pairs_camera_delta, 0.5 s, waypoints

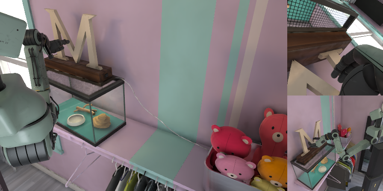R -431 -275 1246, 57 -33 75, -71 25 66, 45, tips 20 24 149, 27 88 150, 5 89 150, -16 89 146. Camera 864, 0 -87 -49

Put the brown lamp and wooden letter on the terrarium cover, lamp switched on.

position x=-49 y=+29 z=-71 rotation rx=+0.0 ry=+0.2 rz=+0.1 grip=+40 thumb thumb_x=+0 thumb_y=-21 thumb_z=+0 index index_x=+0 index_y=+21 index_z=+0 middle middle_x=+0 middle_y=+21 middle_z=+0 ring ring_x=+0 ring_y=+21 ring_z=+0
